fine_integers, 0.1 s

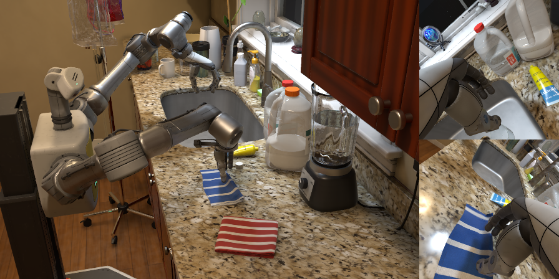R 543 -236 970, 1 2 -100, 23 97 2, 54, tips 13 16 134, 24 86 135, 6 86 135, -11 87 131. L 563 101 1133, 2 0 -100, -100 6 -2, 40, tips 14 -23 134, 25 -79 135, 6 -79 135, -11 -79 131. Camera 235 -1498 1730, 19 88 -44, 97 -22 -3
54255,-23607,97030,3679,31116,298,5376,1286,1587,13433,2445,8603,13521,632,8563,13518,-1114,8651,13090,56332,10073,113314,-21475,22775,-217,4049,1397,-2252,13402,2507,-7923,13491,624,-7920,13504,-1118,-7919,13128

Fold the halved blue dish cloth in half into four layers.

54011,-22823,96833,1778,31377,235,5357,1303,1503,13403,2442,8608,13518,626,8538,13513,-1112,8655,13086,56339,10041,113303,-21471,22774,-206,4073,1406,-2203,13349,2440,-7996,13508,690,-7896,13458,-1111,-7864,13177
